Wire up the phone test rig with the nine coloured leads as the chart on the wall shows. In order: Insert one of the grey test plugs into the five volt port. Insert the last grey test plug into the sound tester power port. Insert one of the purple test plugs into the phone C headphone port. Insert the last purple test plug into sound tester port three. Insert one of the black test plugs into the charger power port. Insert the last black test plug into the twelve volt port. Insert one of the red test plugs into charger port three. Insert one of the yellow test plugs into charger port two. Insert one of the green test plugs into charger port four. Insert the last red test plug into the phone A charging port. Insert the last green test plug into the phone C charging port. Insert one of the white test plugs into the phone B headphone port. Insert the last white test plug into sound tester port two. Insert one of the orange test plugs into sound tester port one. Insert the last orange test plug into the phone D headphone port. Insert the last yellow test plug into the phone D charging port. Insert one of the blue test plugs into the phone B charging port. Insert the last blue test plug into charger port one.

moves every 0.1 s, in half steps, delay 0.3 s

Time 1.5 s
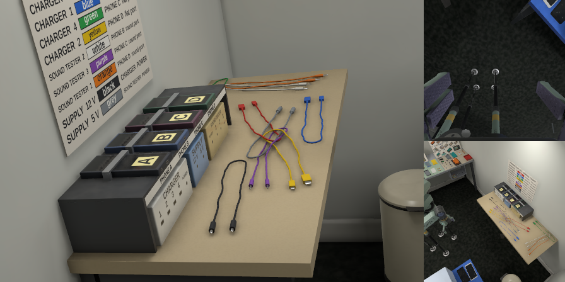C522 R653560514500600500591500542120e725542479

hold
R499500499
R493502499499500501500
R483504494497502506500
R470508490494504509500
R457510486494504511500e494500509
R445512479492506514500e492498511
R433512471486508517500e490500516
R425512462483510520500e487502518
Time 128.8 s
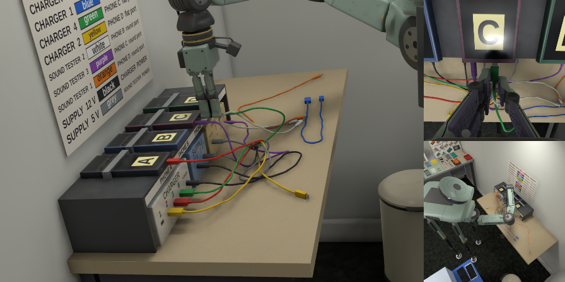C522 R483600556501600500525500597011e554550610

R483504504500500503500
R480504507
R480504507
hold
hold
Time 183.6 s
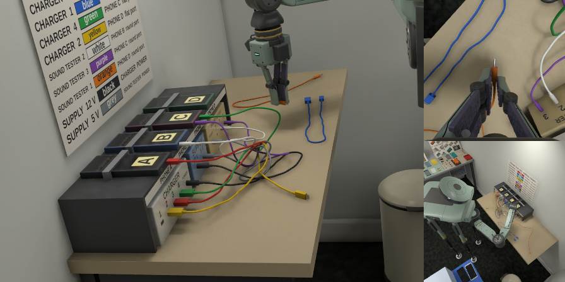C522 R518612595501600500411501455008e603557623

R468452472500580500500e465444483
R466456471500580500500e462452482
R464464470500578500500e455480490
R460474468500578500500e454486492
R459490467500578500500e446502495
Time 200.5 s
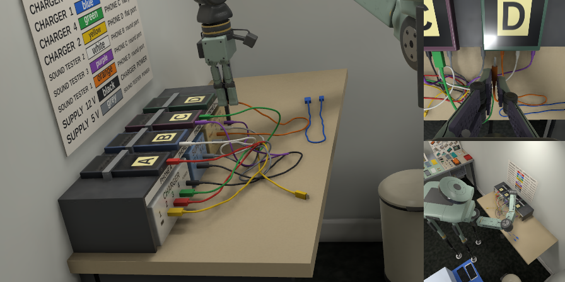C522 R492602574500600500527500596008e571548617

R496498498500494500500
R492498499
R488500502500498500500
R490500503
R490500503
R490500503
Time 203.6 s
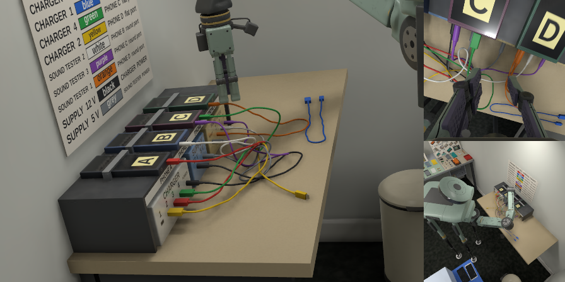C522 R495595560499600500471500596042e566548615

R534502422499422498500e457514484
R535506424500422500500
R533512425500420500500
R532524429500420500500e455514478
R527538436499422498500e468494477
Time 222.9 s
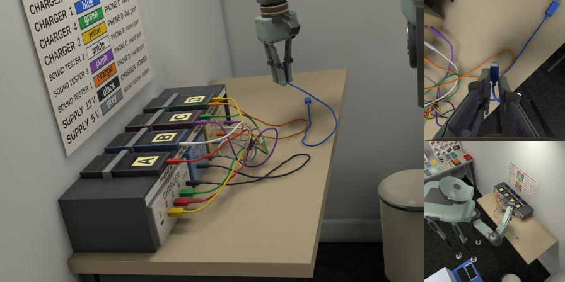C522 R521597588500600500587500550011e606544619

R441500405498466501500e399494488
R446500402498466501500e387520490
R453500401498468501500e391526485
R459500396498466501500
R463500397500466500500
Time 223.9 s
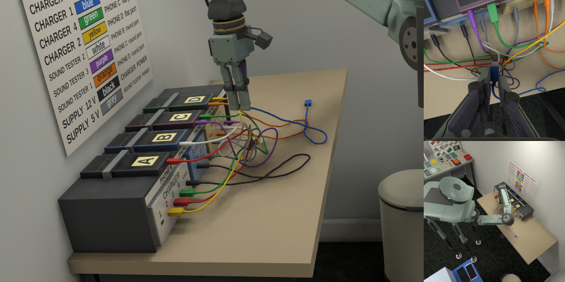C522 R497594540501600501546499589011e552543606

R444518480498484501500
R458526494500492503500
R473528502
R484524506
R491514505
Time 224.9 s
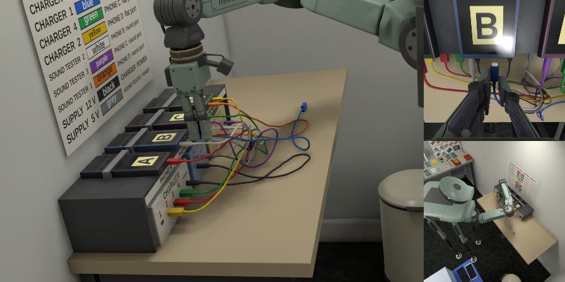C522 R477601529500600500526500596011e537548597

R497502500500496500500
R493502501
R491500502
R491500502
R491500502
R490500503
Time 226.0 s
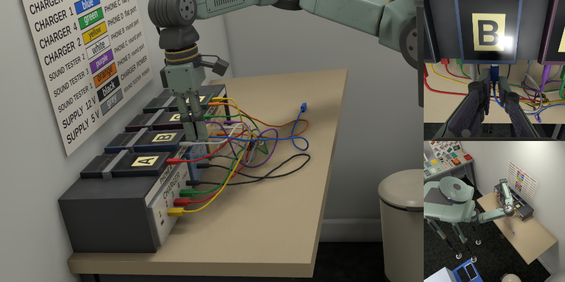C522 R475601529501600500525500597011e535549595

hold
hold
R494500502
R500500500501500504510e508490504
R500500500500500503508
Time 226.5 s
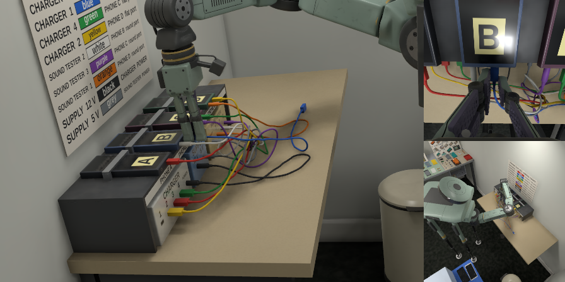C522 R474601530502600500524500597011e535550595

hold
hold
hold
hold
hold
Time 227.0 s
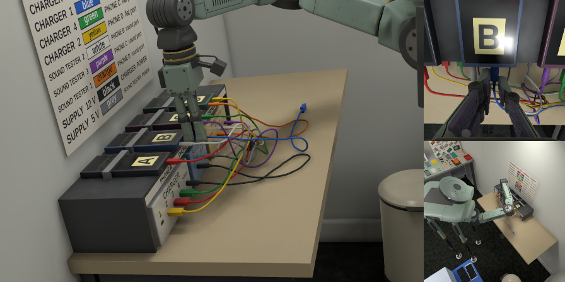C522 R474601530501600500524500597016e535549595

R502494499
R504486499500502500523
R515478506500506500500
R526474515500510500500
R540476532500520500500
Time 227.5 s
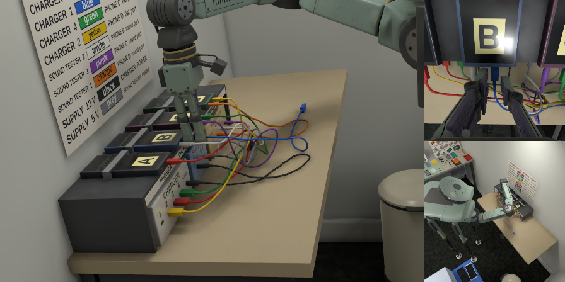C522 R475600529500600500525500597021e536548595

R551482548500528500500e558482540
R554492567500536500500e571484547
R551496580500540500500e581488550
R549500587500542497500
R549500589500542497500
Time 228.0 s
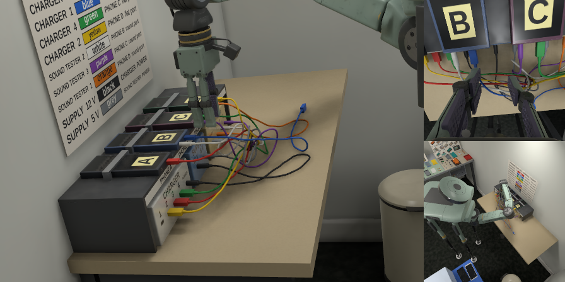C522 R486595541499600500547501588043e548544604

R552500587500542500500
R554500586500542500500e594496534
R555500584502540499500e594492525
R558500585500542497500
R560500583500542497500
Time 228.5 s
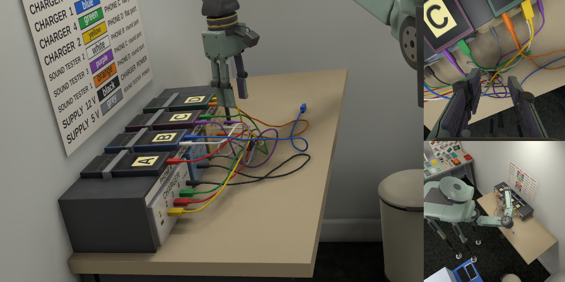C522 R499595562499600500574501567043e571544615

R559500586502542499500
R557500583502540499500e593500505
R558502585500542500500e594500500
R558506585500542500500
R554512580502542499500
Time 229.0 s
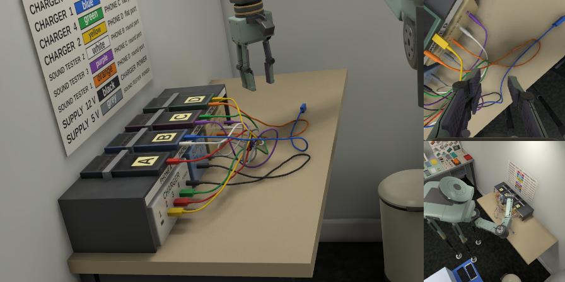C522 R515595586500600500595500532043e596544619

R550528575502542499500
R547544568502540499500
R546560564500542500500e556520492
R542566559500542500500
R537564553500538500500
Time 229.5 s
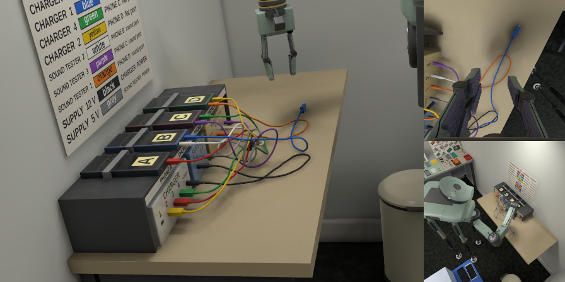C522 R528602606500600500600500494043e616548618

R530552545502530499500
R521536532502522499500
R515522521500516500500
R508508509
R503502503
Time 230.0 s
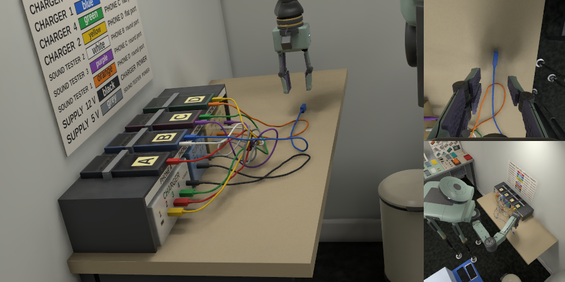C522 R536615617500600500595500468043e626553617

hold
hold
R500502500503500503475
R502504499504500507500
R504510499507502515500
R504516499508502522500
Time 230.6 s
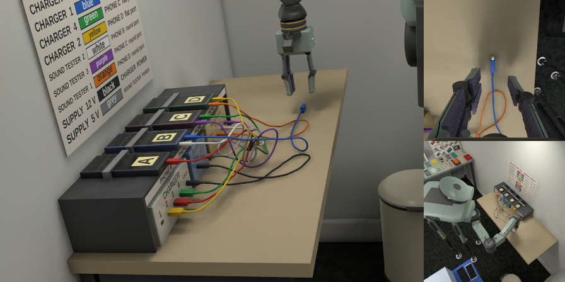C522 R537616618499600500594501465041e628554616

R506520498510502528500e563532476
R506520498511502532500e570534468
R506522498513502534500e576542463
R506522498513502531500e568552463
R506522498511502525500e555548466
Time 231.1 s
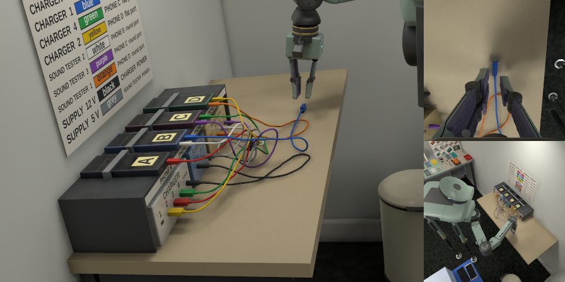C522 R538621617476597509590525464018e641561611

R503522497508502519500
R502522499505502512500
R502518499502500506500
R502514499
R500508500
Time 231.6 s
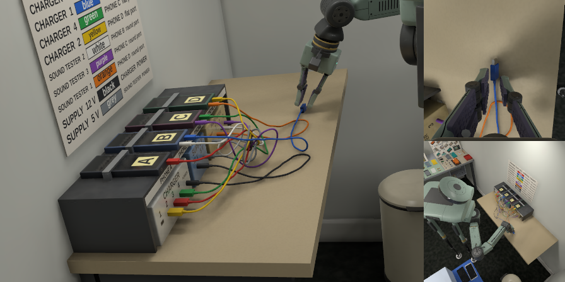C522 R539626617460590517583544465018e654572604

R498506501
R496506501
R494508502
R494508502
R494508502
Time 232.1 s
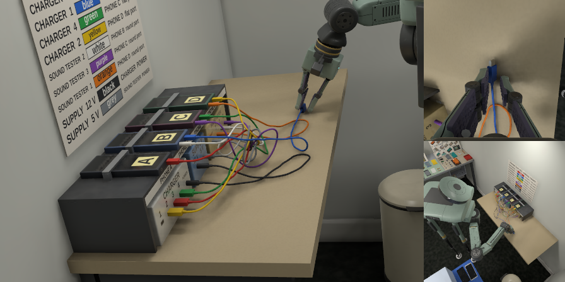C522 R539628617459590518583545466018e655573604

R496510501
R496510501
R496510501497500497500
R497510503495500494500
R498508501494500490500
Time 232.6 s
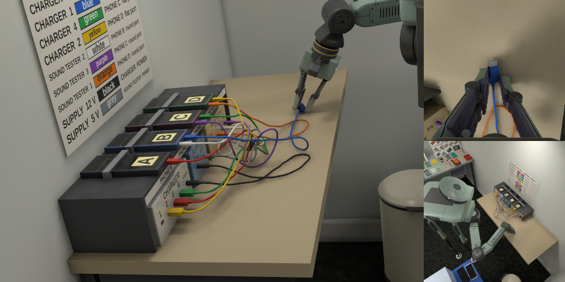C522 R537628618459589518583545466018e653574605

R495506504494500487500
R494506502494500487500
R493506504494500487500
R493506504496500485500
R491506505494500484500
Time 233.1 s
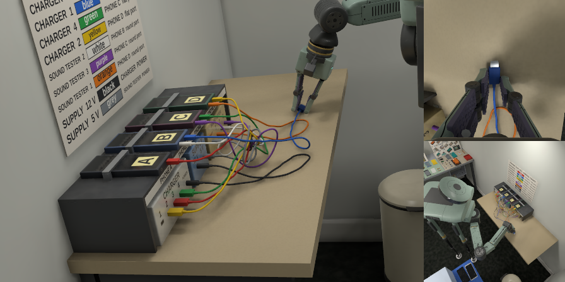C522 R536629618466593514586537464018e648571609

R491506505494500484500
R493504504494500484500
R493504504493500482500e454476520
R493504504493500482500
R493504504494500484500
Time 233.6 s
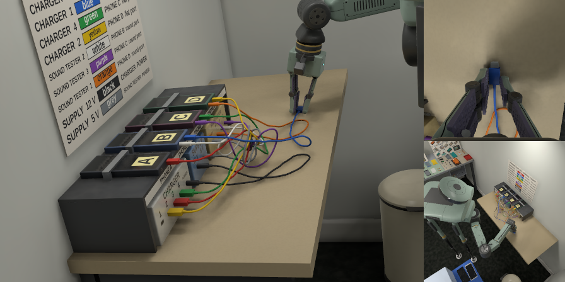C522 R535629619479597509590522463018e638566614

R494502502494500484500
R494502502494500487500
R494502502494502487500
R494502502495502488500
R496502501498500491500
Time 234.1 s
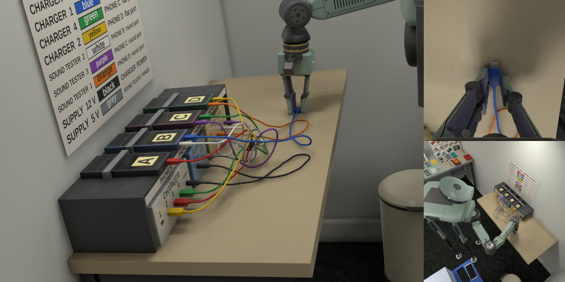C522 R533630619494600502592506462018e627562618

hold
hold
R500500500500500500482
hold
hold
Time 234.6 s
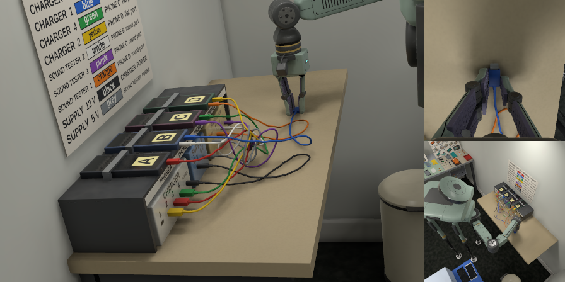C522 R533630620500600500592500462018e623561620

hold
hold
hold
hold
hold
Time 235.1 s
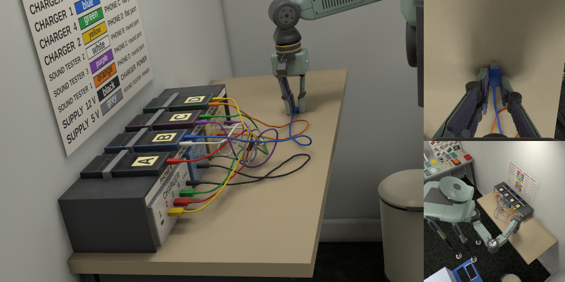C522 R533630620500600500592500462016e623561620

R500492500
R499480498
R499458498500496500500
R499440496500494500500e502468493
R494422487500488500500e496460493
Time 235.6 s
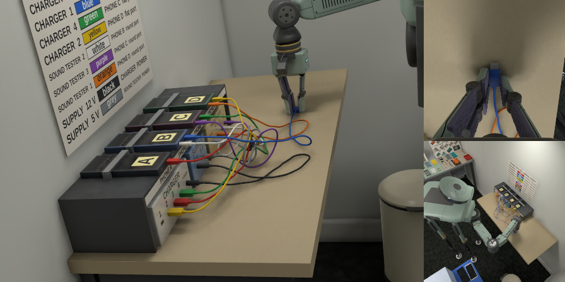C522 R532627620500600500592500462016e623561620

R488414473500482500500e489458493
R481412459499476498500e478458495
R475418445499472498500e469462497
R468426430499470498500e459466501
R464442420499470498500e452468501
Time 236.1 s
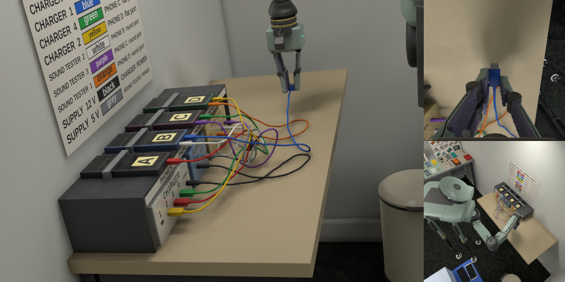C522 R530609615500600501596500474016e621551618

R461462413499472498500
R457478405498472501500
R453490401498470501500
R453498401500470500500
R453500398500472500500e412484495
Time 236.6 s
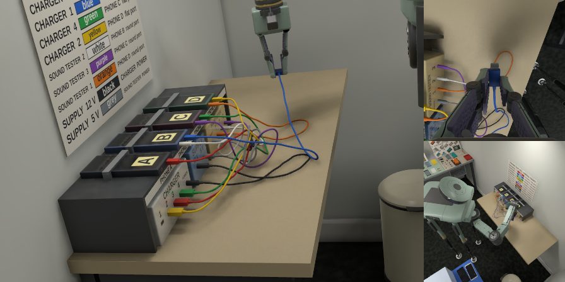C522 R521595594500600500600500500016e607543618

R453500398498472501500e405502496
R453500398498472501500e395520497
R455502397498470501500
R458502397500472500500
R461500397500472500500
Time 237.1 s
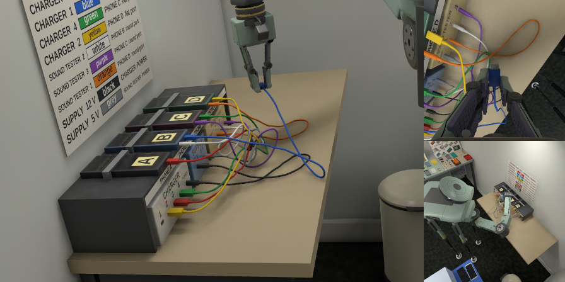C522 R509595567500600501597500526016e583543618

R464498395498472501500
R467500392497470500500
R469500395498472501500
R471500394498472501500e408510444
R471500394498472501500e404524439
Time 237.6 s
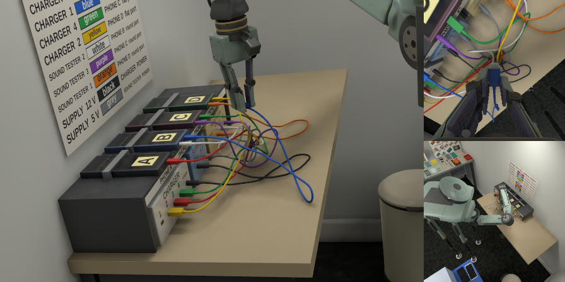C522 R498595537501600500585499552016e557542608

R471500394498472501500
R471500391498470501500
R468500391500470500500
R462500399500472500500
R454500405498472501500
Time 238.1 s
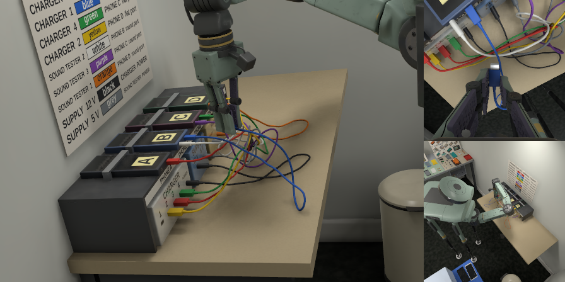C522 R491595512500600500571500571016e533544591

R442502415498472501500e450506416
R433508426498470501500e457510418
R435524445500470503500
R447544461500472503500
R462566480498474501500
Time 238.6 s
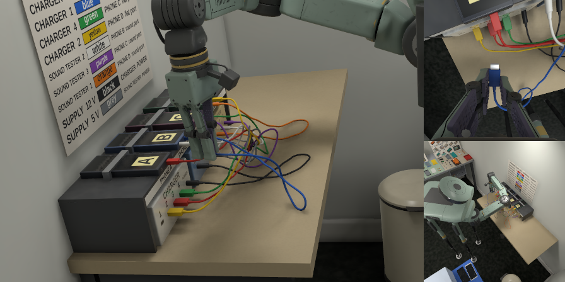C522 R477596486501600500548499588016e518546568

R476582494498476501500
R483584504498482501500e493542511
R484572506498486501500e495532507
R482554507
R481540505
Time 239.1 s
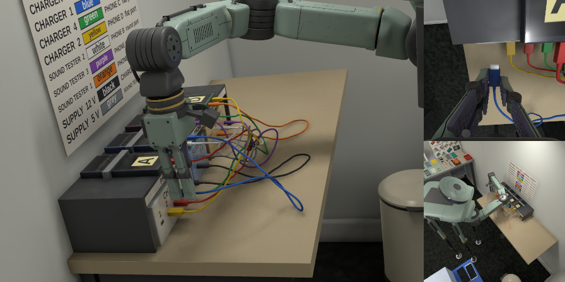C522 R469612482501600500530500595016e512557561

R485524504
R491514502
hold
R498504501
hold
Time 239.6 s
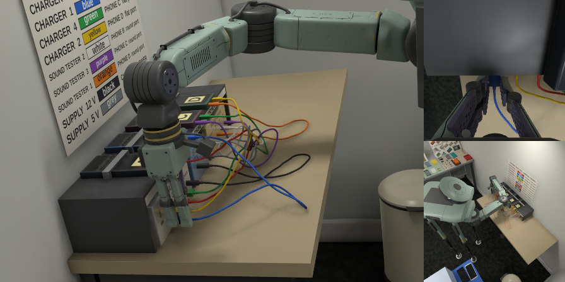C522 R465622483500600500527500596016e511562561

hold
R499498498500498500500
R496498498500496500500
R491498502
R487500503
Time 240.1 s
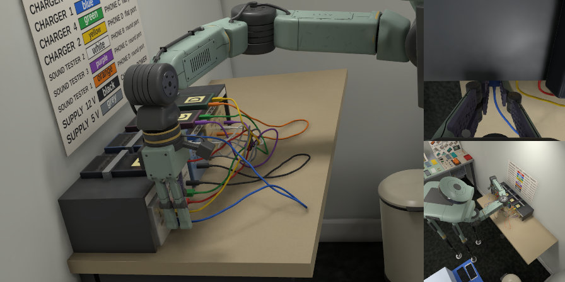C522 R465622483500600500526500596016e511562561

R487500503
R488500502
hold
hold
R490498503
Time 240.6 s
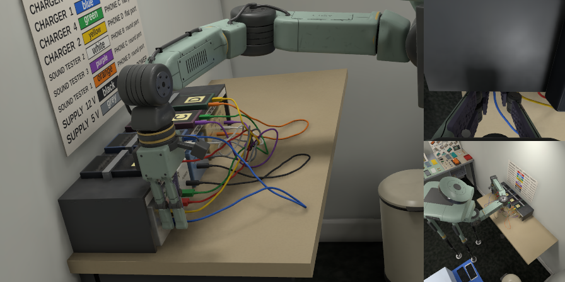C522 R463622484501600500525500597016e511563560

R484498506
R480498507
R478500508501500504500
R482500507
hold
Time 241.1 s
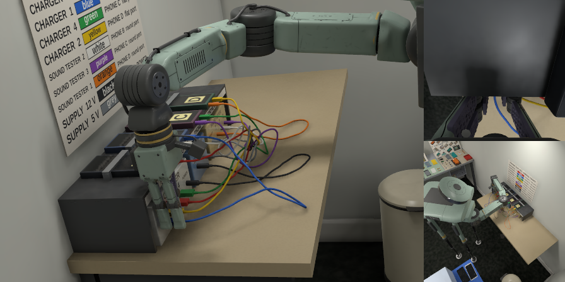C522 R462622484502600499525500597016e511563560

hold
R493498504
R498500501501502502510
R500500500501502502508
R500500500
R499500498500500500500
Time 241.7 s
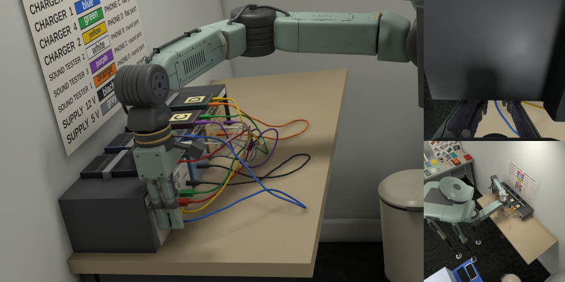C522 R461622484500600500524500597017e511563560

R500500500
R504500499
R506500498
Re501494502
hold
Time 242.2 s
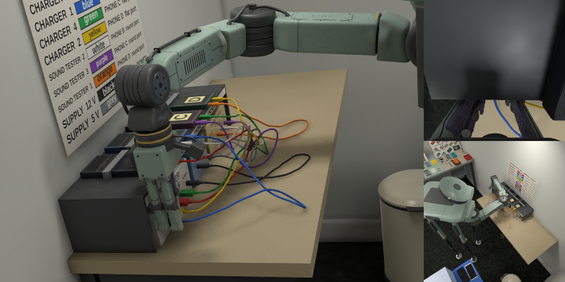C522 R462622484500600500525500597024e511563560

hold
hold
R500500500500500500476
hold
hold
hold
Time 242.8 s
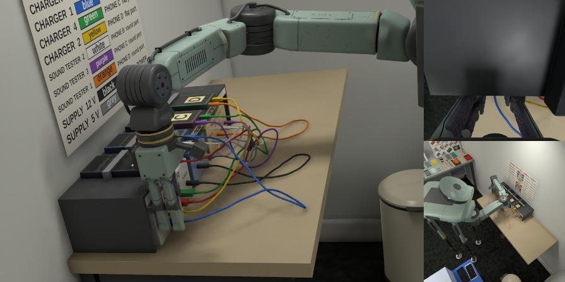C522 R462622484500600500525500597024e511562560

hold
hold
hold
hold
hold
